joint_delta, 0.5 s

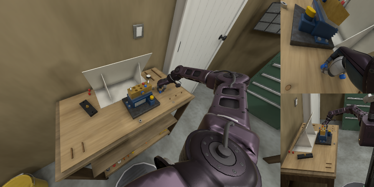R joints 79 78 -101 73 131 -50 -71, 458 -436 37, 0 -1 -100, 70 72 -1, 4, tips 13 27 105, 13 51 106, 6 37 57, -8 34 52, -18 33 46. Torso joints 661. Base. Head -32 47. Camera 118 -46 542, 58 -36 -73, -53 -85 0

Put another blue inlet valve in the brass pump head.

R548526518549441468581496t501508498i502492498m500500499r500500499l500501498
